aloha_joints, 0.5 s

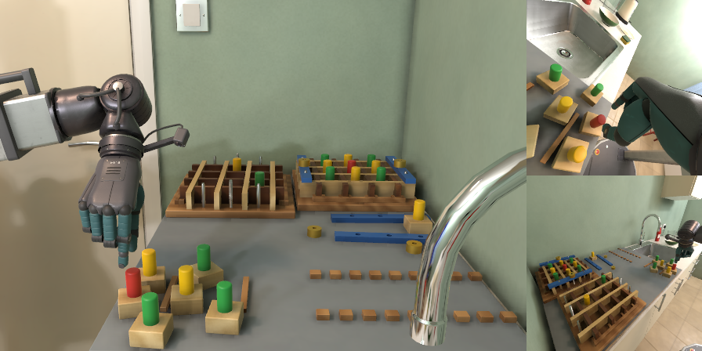R joints 9 100 44 -38 -102 90, 544 -191 1023, 1 -1 -100, -28 -96 0, 16, tips 15 23 122, 15 72 123, 6 36 87, -9 32 79, -18 32 70. Torso joints 629. Base. Camera 555 -880 1338, 26 92 -29, 96 -27 1
[0.154, 1.750, 0.044, -0.662, -1.782, 1.567, 0.17, 0.015, 0.023, 0.122, 0.015, 0.072, 0.123, 0.006, 0.036, 0.087, -0.009, 0.032, 0.079, -0.018, 0.032, 0.070, 0.629, 0.000, 0.000, 0.000]

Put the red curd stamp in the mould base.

[0.150, 1.681, 0.046, -0.654, -1.740, 1.606, 0.17, 0.015, 0.023, 0.122, 0.015, 0.072, 0.122, 0.006, 0.037, 0.087, -0.009, 0.032, 0.078, -0.018, 0.032, 0.070, 0.629, 0.000, 0.000, 0.000]
